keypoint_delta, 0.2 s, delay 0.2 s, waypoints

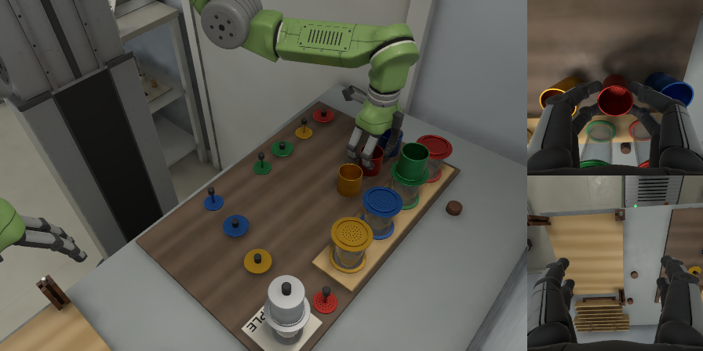R -348 487 277, 0 100 0, 70 0 72, 126, tips 18 -74 147, 18 74 147, -18 74 147, -18 -74 147. L 203 645 655, 0 100 0, 74 0 67, 37, tips 18 27 146, 18 -26 146, -18 -26 146, -18 26 146. Base. Camera 702, -4 73 68, 100 5 0

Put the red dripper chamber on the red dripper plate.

R499500500 L500492500486501488514501514t500488497i500518495m500518495r500481495 B499500500
